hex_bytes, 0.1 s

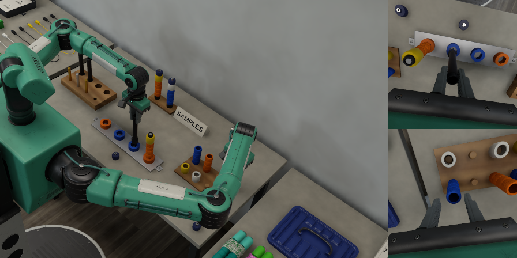R 316 1356 1141, 0 100 0, -76 0 65, 46. L -84 1291 1314, 0 100 0, -76 0 65, 19. Base. Camera 1477, 8 71 70, 99 -12 0

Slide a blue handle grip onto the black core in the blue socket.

7FC8087F3800800800961803811800800800800E0C800800800
